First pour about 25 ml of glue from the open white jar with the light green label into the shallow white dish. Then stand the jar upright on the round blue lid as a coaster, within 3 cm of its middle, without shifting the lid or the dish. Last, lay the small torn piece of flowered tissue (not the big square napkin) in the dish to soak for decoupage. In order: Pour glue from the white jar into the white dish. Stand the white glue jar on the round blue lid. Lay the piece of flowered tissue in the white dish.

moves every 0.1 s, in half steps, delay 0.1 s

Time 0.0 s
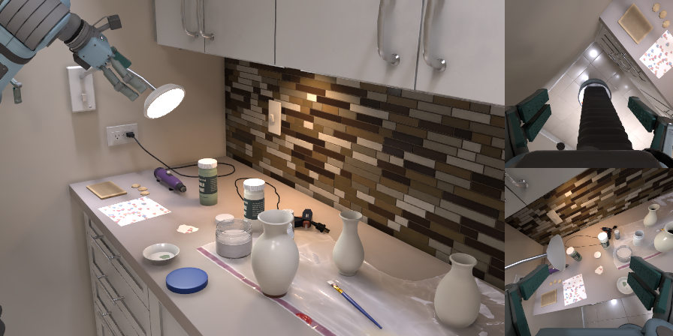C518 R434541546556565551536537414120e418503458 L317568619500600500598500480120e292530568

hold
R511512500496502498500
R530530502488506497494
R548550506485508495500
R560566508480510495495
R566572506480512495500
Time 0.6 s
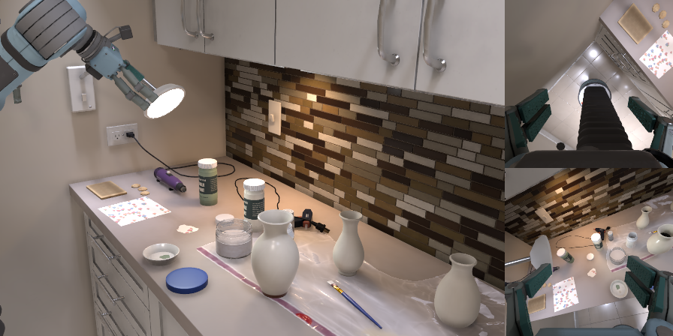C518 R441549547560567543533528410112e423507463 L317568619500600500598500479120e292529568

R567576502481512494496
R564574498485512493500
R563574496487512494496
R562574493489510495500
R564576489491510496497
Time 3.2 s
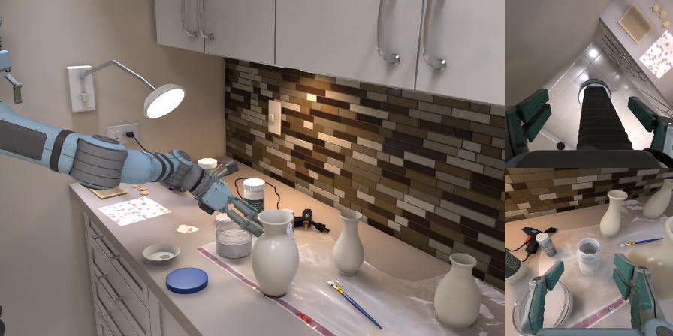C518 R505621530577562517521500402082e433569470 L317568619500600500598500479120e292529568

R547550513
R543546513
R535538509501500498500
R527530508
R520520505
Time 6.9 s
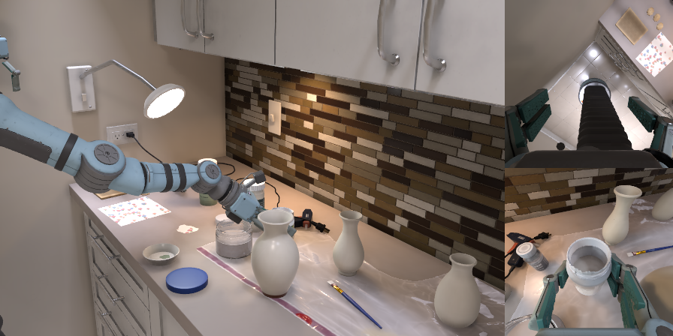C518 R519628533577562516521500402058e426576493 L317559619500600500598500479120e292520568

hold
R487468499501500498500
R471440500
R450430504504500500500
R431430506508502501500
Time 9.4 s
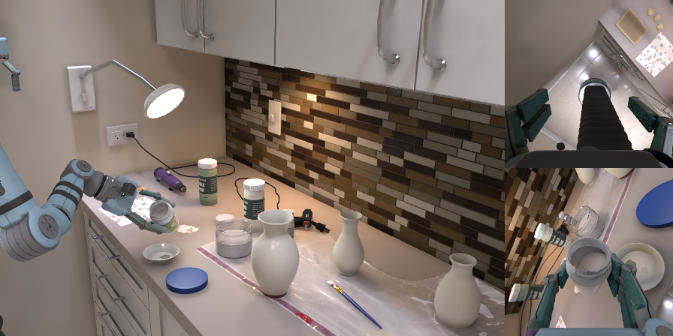C518 R446626547579555526474569433058e397604473 L317559619500600500598500479120e292521568

R498498499
R498498499500502500500
hold
hold
hold
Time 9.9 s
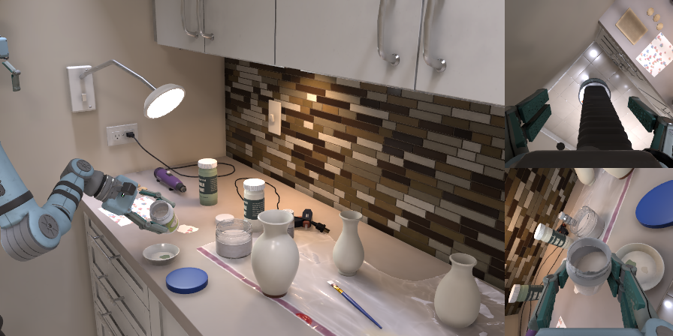C518 R446626547579556525473569433058e397604473 L317559619500600500598500479120e292521568

hold
hold
hold
hold
R502502501514508504500
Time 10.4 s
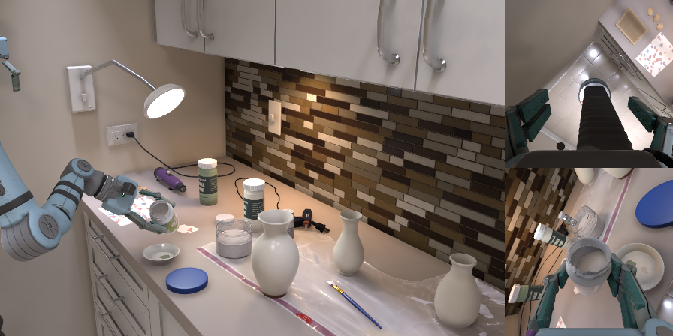C518 R446626547579556525473569433058e397604473 L317559619500600500598500479120e292521568

R504506502525518509500
R504508500528520511500
R503506499527520508500
R503504499525518507500
R503504499525518507500
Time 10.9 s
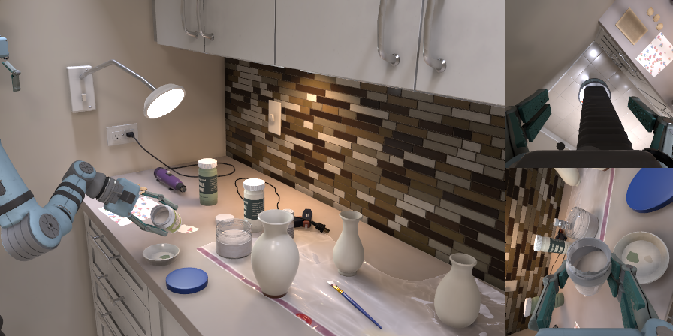C518 R447628548579556525460578453058e397604474 L317559619500600500598500479120e292521568

R503506499525516509500
R501504498523516508500
R502502496521514507500
R503502497519514506500
R503502499515512505500
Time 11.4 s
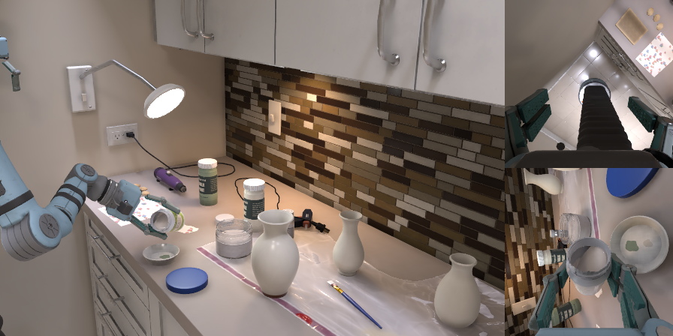C518 R448629547579556526448583479058e397603473 L317559619500600500598500479120e292521568

R501500498514508504500
R498498499508504501500
R498498499
hold
hold
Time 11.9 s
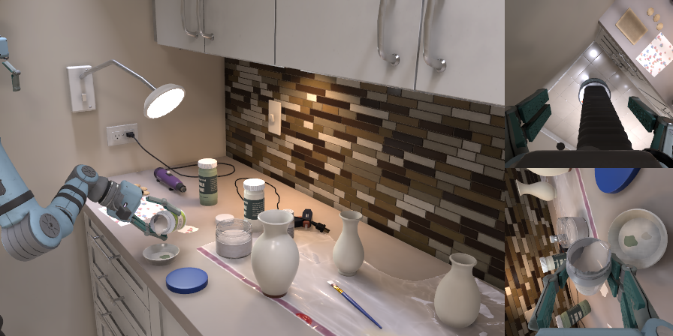C518 R448630547579556526445583490058e397603473 L317559619500600500598500479120e292521568

hold
hold
hold
hold
hold
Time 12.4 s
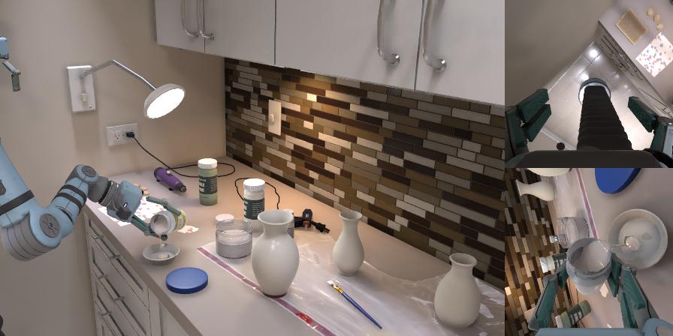C518 R448630547579556526445583490058e398603473 L317559619500600500598500479120e292521568

R501498498505504502500
R501498498512508503500
R501498498512508503500
R501498498509508504500
hold
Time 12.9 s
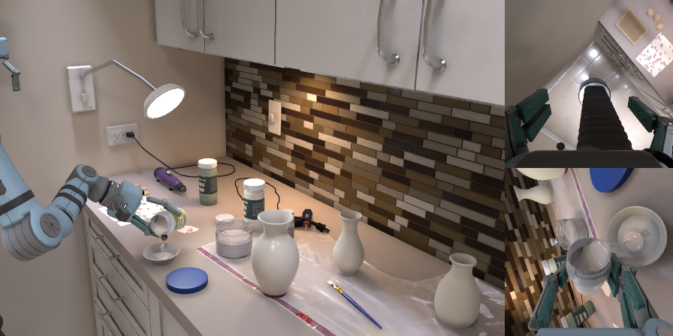C518 R448630547579556526443582498058e398603472 L317559619500600500598500479120e292521568

hold
hold
hold
hold
hold
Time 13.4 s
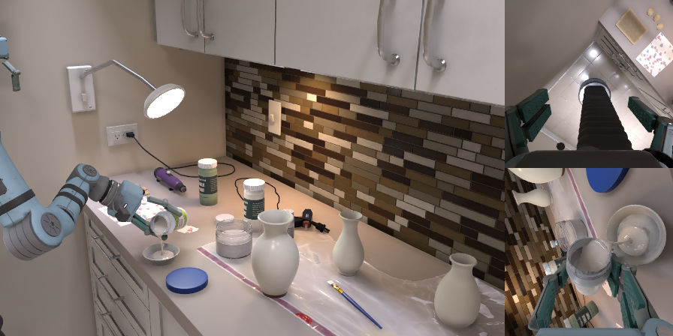C518 R449630547579556525442581501058e398603472 L317559619500600500598500479120e292521568

hold
R498500499503500499500
R498500499501498498500
R497500501491490496500
R497500503479484493500
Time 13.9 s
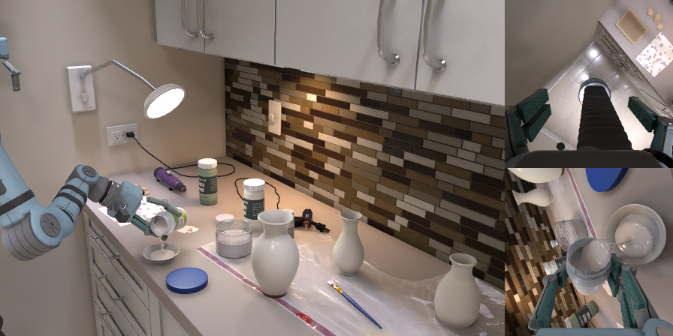C518 R448630547579556526442582501058e398603472 L317559619500600500598500479120e292521568

R495498502474482490500
R495496502474482490500
R495492502474480490500
R495492502471480491500
R496492500471480491500
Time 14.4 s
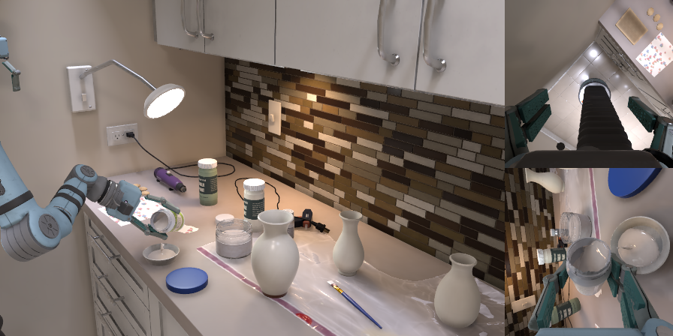C518 R447629547579555527451583472058e397603472 L317559619500600500598500479120e292521568

R496492500472480489500
R496490500472480489500
R496490500474480490500
R496490498474480490500
R497492497472482489500
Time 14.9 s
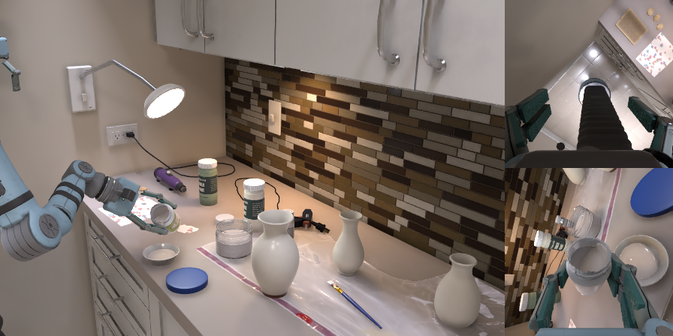C518 R446627548579556527467574442058e397603473 L317559619500600500598500479120e292521568

R495492496472482489500
R499492493471480491500
R506492483471482491500
R510492474470488493500
R517490464467490491500
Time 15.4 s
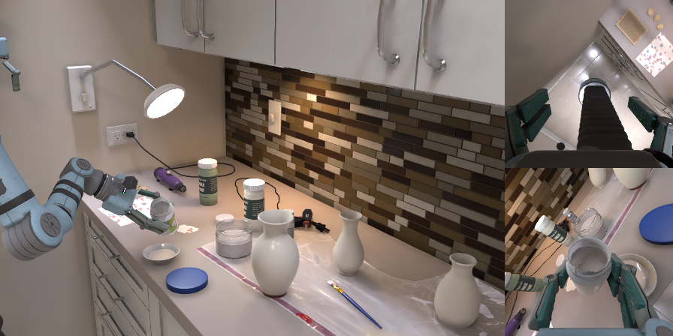C518 R446625545579556525486557419058e399602471 L317559619500600500598500479120e292521568

R521492459466492493500
R522494455466492493500
R522496455467492496500
R522498457466492498500
R522498455464492497500
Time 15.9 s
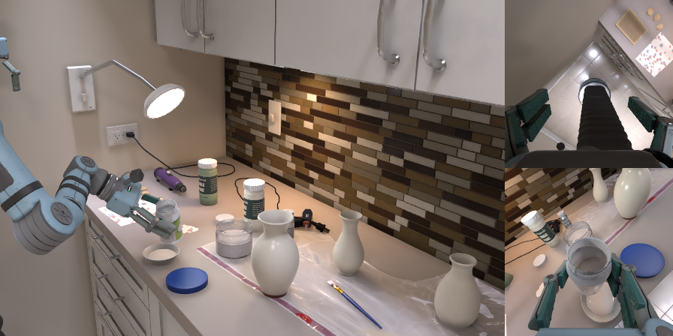C518 R452623534580558515497529404058e408595466 L317559619500600500598500479120e292521568

R527502446468496499500
R531506437473502501500
R533508432481510503500
R532512433492518503500
R527512444498520504500
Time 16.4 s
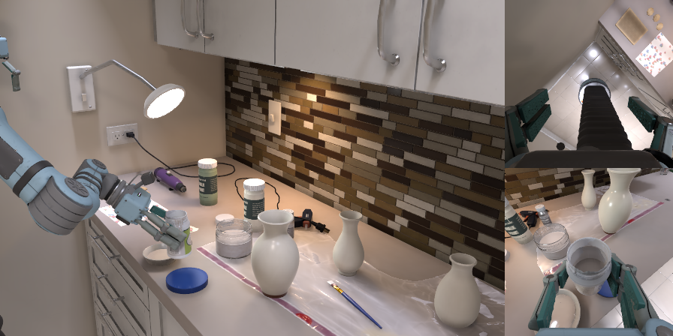C518 R459625519580560500499502400058e419581460 L317559619500600500598500479120e292521568

R522510457498516504500
R511506476499510502500
hold
R498500499
hold
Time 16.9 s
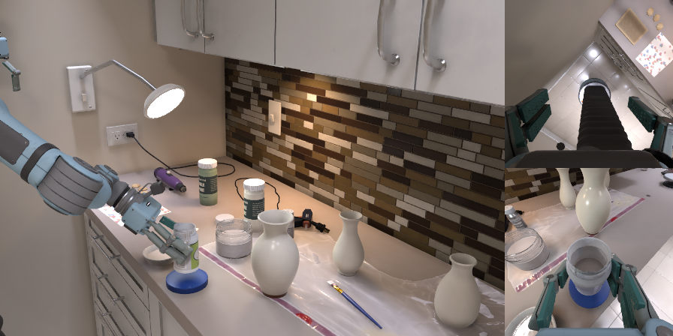C518 R464627510578561491488501401058e424573458 L317559619500600500598500480120e292521568

hold
hold
hold
hold
hold
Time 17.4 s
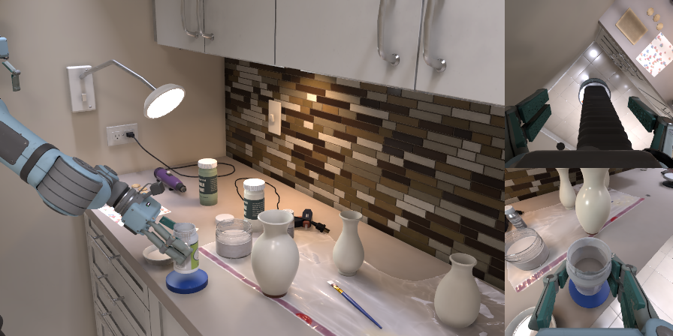C518 R464627510578561491488501401058e424573458 L317559619500600500598500479120e292521568

R498498499
hold
hold
hold
hold
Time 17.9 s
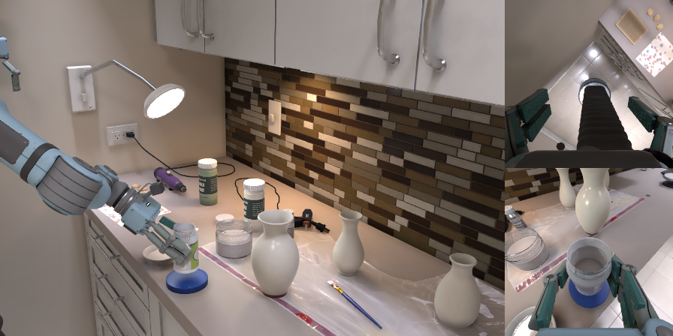C518 R464627510578561491488501401058e424573458 L317559619500600500598500479120e292521568

hold
hold
R497496503500498500500
R487490525500492500500
R476484548501484498500
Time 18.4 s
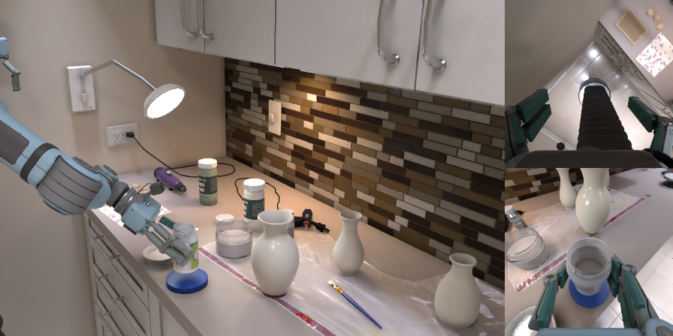C518 R464627510578561491488501401058e424573458 L317559619500600500598500479120e292521568

R464482569504480495500
R457484581511480494500
R462490570522492495500
R471494555531502499500
R478498545535506500500
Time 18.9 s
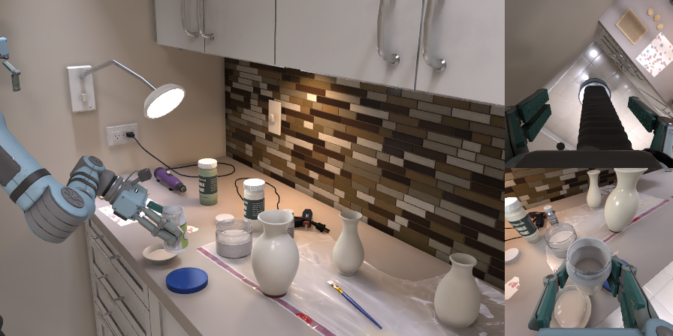C518 R455623527581559506501509400058e413590464 L317559619500600500598500479120e292521568

R478502543536508503500
R477504542535508505500
R477502542533508504500
R477504542535508505500
R477506540534510507500
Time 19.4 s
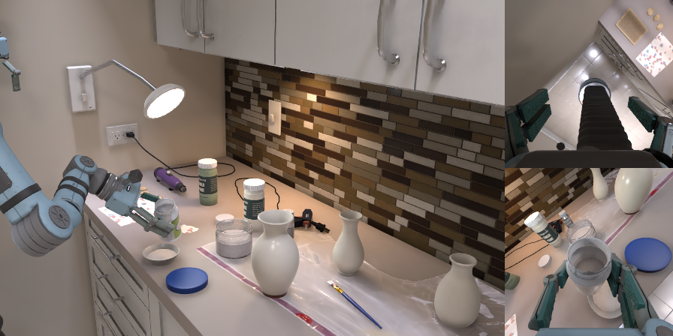C518 R449624539580557519493540409058e403599469 L317559619500600500598500479120e292521568

R483506532532512508500
R488506521532514508500
R495506511531516510500
R500506504529518509500
R504506502527518508500
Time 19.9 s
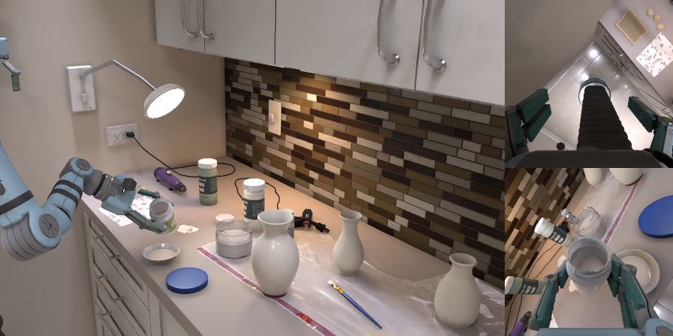C518 R445626547579556526478565427058e397603473 L317559619500600500598500479120e292521568

R504506500526518510500
R503506499526520510500
R502508501527520508500
R502506501529518509500
R503504499528518511500
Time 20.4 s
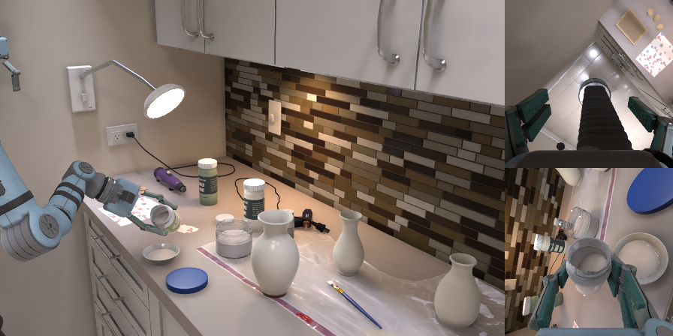C518 R447628547579556526461578451058e397604473 L317559619500600500598500479120e292521568

R503506497526520510500
R503506497525520507500
R503504497527518508500
R503502497526518510500
R502500496523516508500
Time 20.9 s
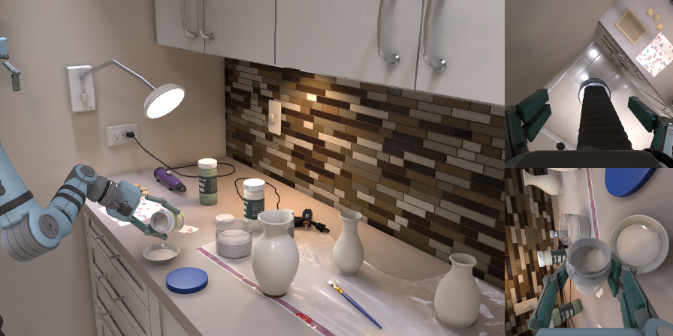C518 R448630547579556526448583482058e397603472 L317559619500600500598500479120e292521568

R502498496519514506500
R502498496515512505500
R501498498512508503500
R501498498506504501500
R498500499502502501500
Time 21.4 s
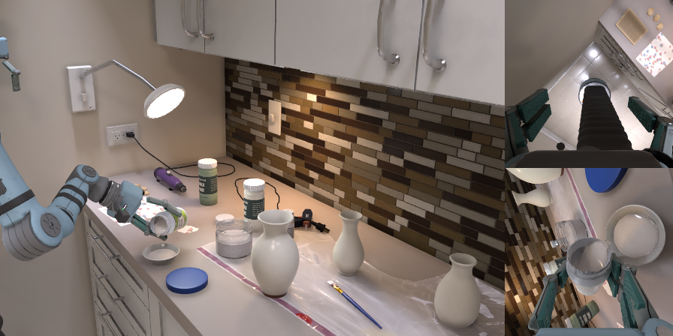C518 R449630546579556526442581503058e398602472 L317559619500600500598500479120e292521568

R498500499
hold
hold
R499498502489492495500
R498498504479484493500
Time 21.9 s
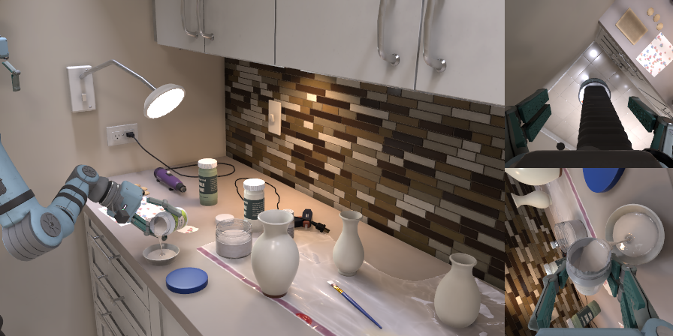C518 R448630546579556526441581504058e398602472 L317559619500600500598500479120e292521568

R496498505475480493500
R494496504471478491500
R495494502472480489500
R495492502472480489500
R495492502472480489500
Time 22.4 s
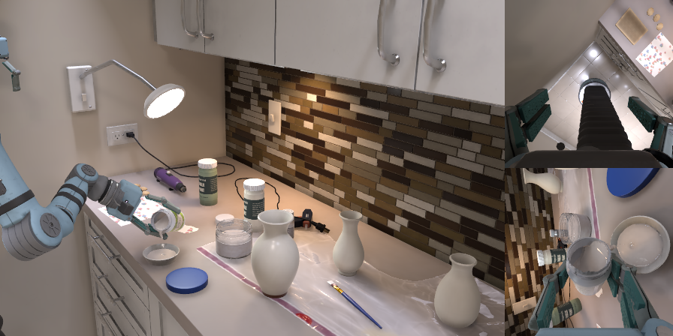C518 R448629547579556526450582474058e398603473 L317559619500600500598500479120e292521568

R496492500472480489500
R496490500472480489500
R496490500471480491500
R495490498471480491500
R495490498474480490500
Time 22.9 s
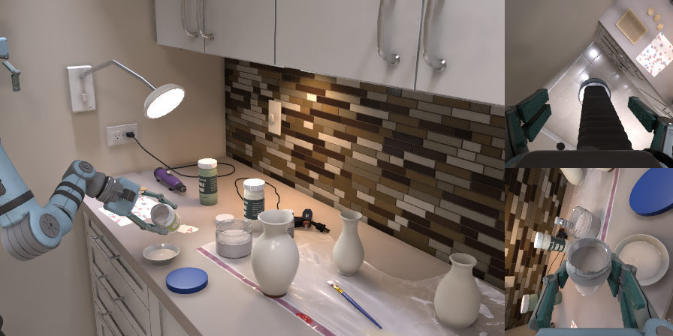C518 R446627548579556526466575443058e397603473 L317559619500600500598500479120e292521568

R497492497474480490500
R498492495472480489500
R502492486469482490500
R509492475467484491500
R517492466468488492500
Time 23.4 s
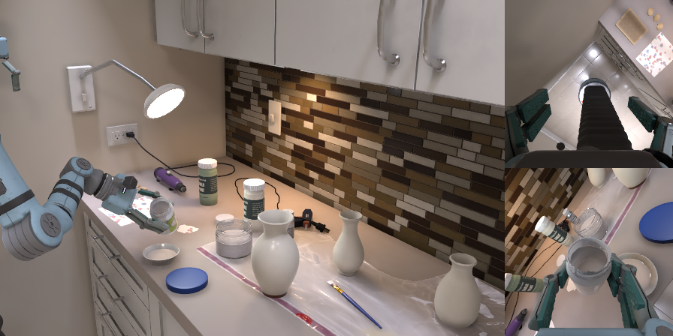C518 R446625546579556525485557419058e399602472 L317559619500600500598500479120e292521568

R522492457466490493500
R523494453466492493500
R522494455466492493500
R522496457465492495500
R522498455464492497500
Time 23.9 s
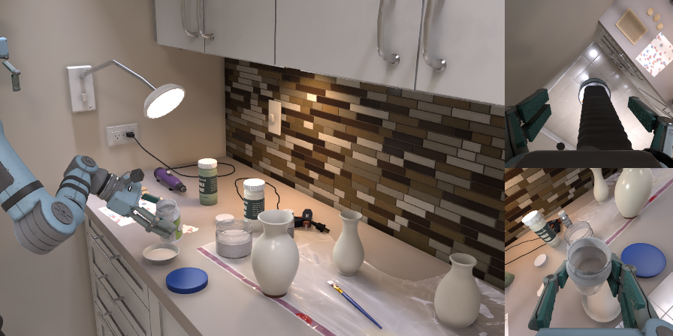C518 R452623535580558516498529404058e408595466 L317559619500600500598500479120e292521568

R527502446467496500500
R532506435471502502500
R535508432481510503500
R534512434492518503500
R528512443498520504500
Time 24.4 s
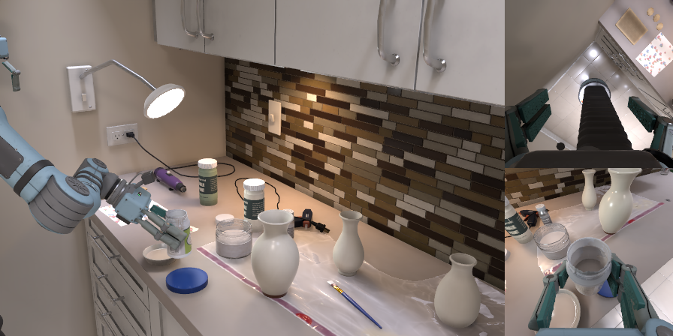C518 R460625519580560501500501400058e420581460 L317559619500600500598500479120e292521568

R520510456499516502500
R511506476499510502500
hold
R498498499
hold
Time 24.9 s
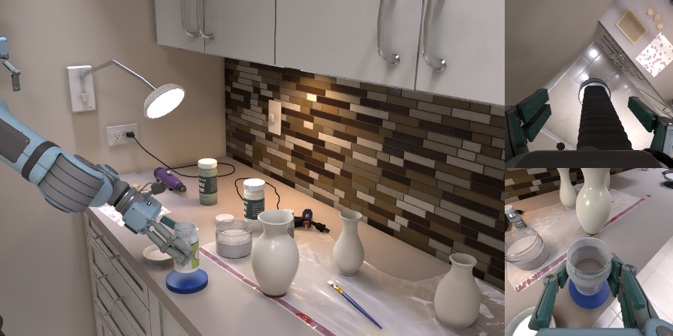C518 R465627510578562491488500401058e425572458 L317559619500600500598500480120e292521568

hold
hold
hold
R500500500
R500502500
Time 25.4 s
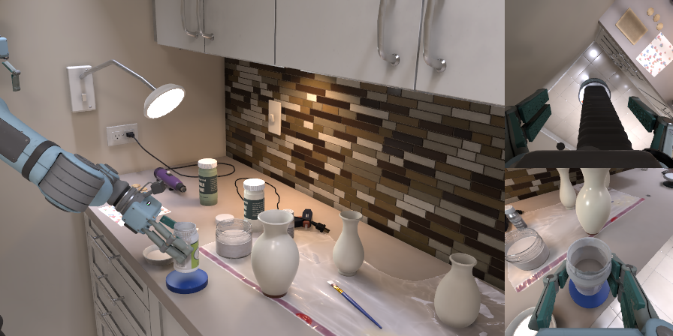C518 R465627510578562491488500401058e425572458 L317559619500600500598500479120e292521568

hold
hold
hold
hold
hold
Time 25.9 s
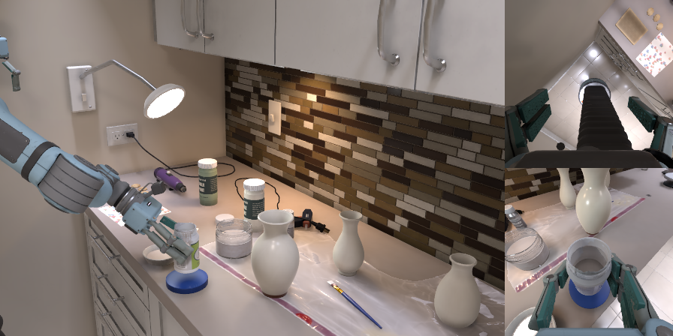C518 R465627510578562491488500401058e425572458 L317559619500600500598500479120e292521568

hold
hold
hold
hold
R498508499
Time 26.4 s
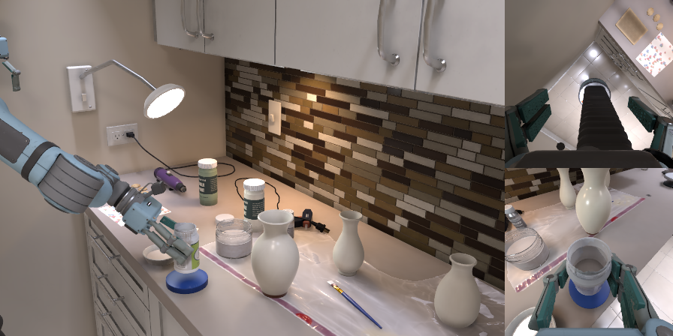C518 R465627510578562491488500401058e425572458 L317559619500600500598500479120e292521568

R498518499
R496520498498500499500
R496518500
R497514501
R497510501501500498523
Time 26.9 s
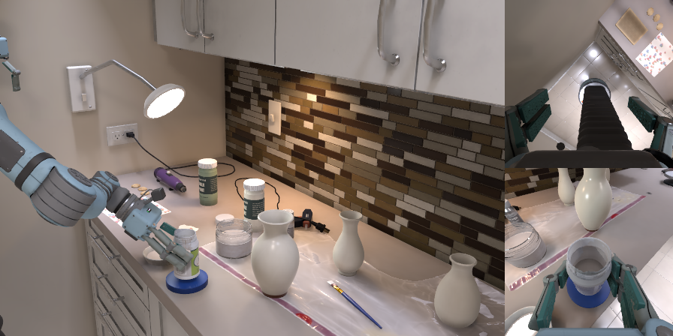C518 R464632510578562490488499401058e420579458 L317559619500600500598500479120e292521568

R498506499
hold
hold
hold
hold
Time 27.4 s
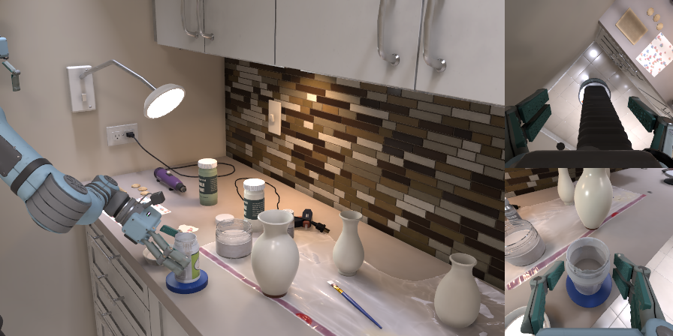C518 R464633510579561490488500401081e419581458 L317559619500600500598500479120e292521568

hold
R479494504
R453488507
R430484510501500503500
R421482519498498504500
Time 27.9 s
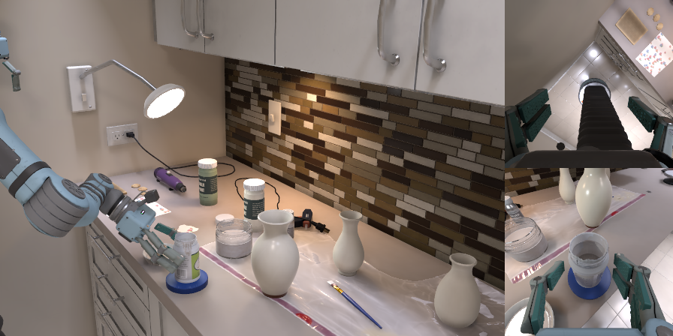C518 R459632510579561490488500401081e416584457 L317559619500600500598500479120e292521568

R434488549496492505500
R457496580494486508497
R487504597491480511500
R509508607490476513500
R518512605490476513500
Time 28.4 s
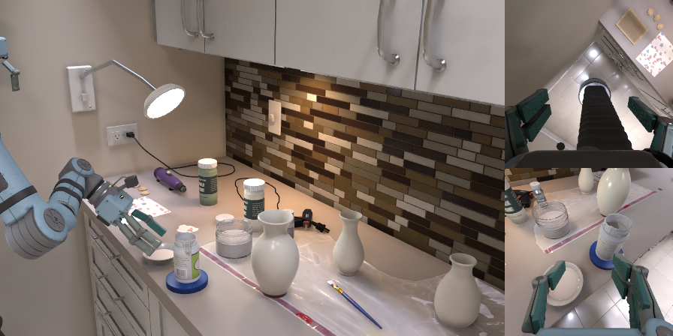C518 R445630526575566495498494400078e402600470 L317559619500600500598500480120e292521568

R518512605492474514500
R518514607492474514500
R517514604492474514500
R516516606492472514497
R516518600492474512500
